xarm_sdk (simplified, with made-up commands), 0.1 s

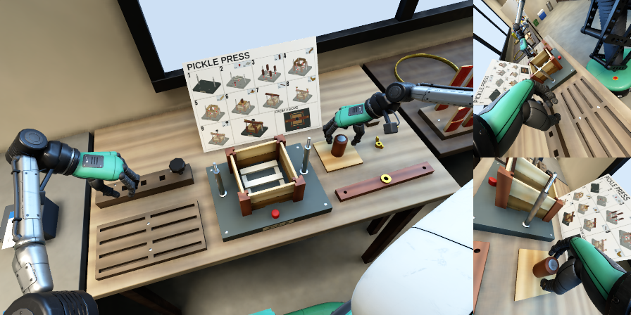R 560 -200 70, 0 0 -100, 49 87 0, 54, tips 15 12 125, 24 81 126, 6 81 126, -10 40 66, -22 39 60. L 490 424 197, 0 0 -100, 2 100 0, 19, tips 15 -30 125, 24 -64 125, 7 -64 125, -9 -40 66, -22 -39 59. Base. Camera 70 183 796, 59 -6 -81, -24 -97 -10
right.set_servo_cartesian([560.4, -200.0, 69.5, 180.0, -0.1, 150.5])
right.set_gripper_position(474)
right.move_thumb(15.0, 12.3, 124.7)
right.move_index(23.8, 80.9, 125.8)
right.move_middle(6.2, 80.9, 125.8)
right.move_ring(-9.8, 39.9, 65.9)
right.move_little(-21.5, 38.7, 59.8)
left.set_servo_cartesian([489.7, 424.4, 196.9, -179.8, -0.1, 178.7])
left.set_gripper_position(171)
left.move_thumb(15.0, -29.6, 124.7)
left.move_index(23.8, -63.8, 125.2)
left.move_middle(6.8, -63.9, 125.3)
left.move_ring(-9.5, -40.0, 65.7)
left.move_little(-21.5, -39.3, 59.2)
base.move(0.0, 0.0, 0.0)

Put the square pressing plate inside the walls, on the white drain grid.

right.set_servo_cartesian([560.3, -200.3, 69.9, 180.0, -0.1, 150.0])
right.set_gripper_position(477)
right.move_thumb(15.1, 12.5, 124.7)
right.move_index(23.8, 80.5, 125.8)
right.move_little(-21.1, 39.2, 59.5)
left.set_servo_cartesian([489.6, 424.4, 197.0, -179.8, -0.1, 178.7])
left.set_gripper_position(169)
left.move_thumb(15.0, -29.9, 124.0)
left.move_index(23.8, -63.5, 125.1)
left.move_middle(6.8, -64.0, 125.3)
left.move_little(-21.3, -39.3, 59.0)
base.move(-0.1, 0.0, 0.0)
